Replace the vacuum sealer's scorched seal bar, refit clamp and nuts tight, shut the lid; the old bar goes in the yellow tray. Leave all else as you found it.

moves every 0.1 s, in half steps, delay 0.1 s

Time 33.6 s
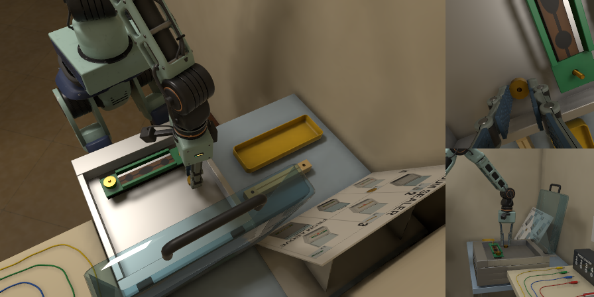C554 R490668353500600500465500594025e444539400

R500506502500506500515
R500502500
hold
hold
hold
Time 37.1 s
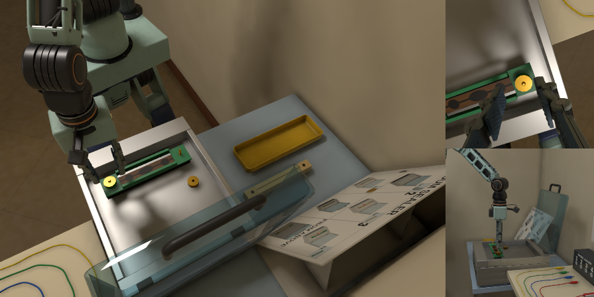C554 R444652347501600500408500461043e444530418

hold
hold
hold
R498518502500504502500
R498536502500508502500
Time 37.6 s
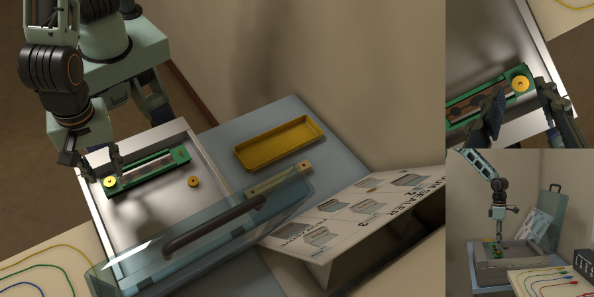C554 R443653347500600500405500468043e444530418

R500540502500506500500
R500530500500502500492
R498518500
R500510500500500500460
hold
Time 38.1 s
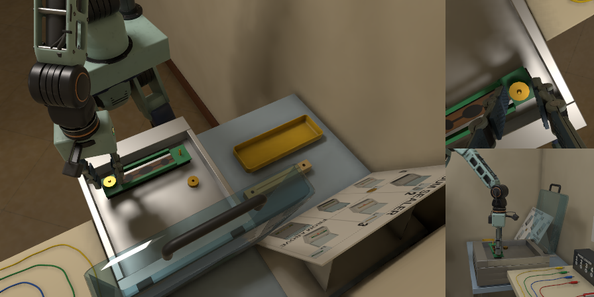C554 R443661347500600500404500472033e448533413

hold
hold
R498500500500450500500
R498500500500402500500
R498500500500386498500
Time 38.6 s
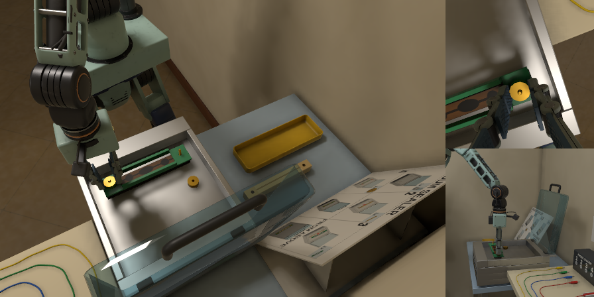C554 R443661347500600500414500449026e447533413

R498500500500384498500
R498500500500382498500
R498500500500382498500
R498500500500384498500
R498500498500384498500
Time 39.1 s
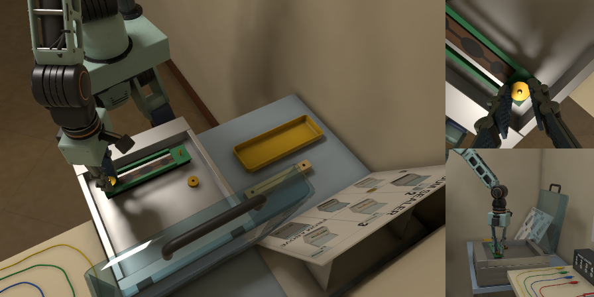C554 R443661347500600500505500400025e440532412

R498500498500384498500
R498500498500384498500
R498500498498382498500
R498498498498382498500
R498498498498382498500
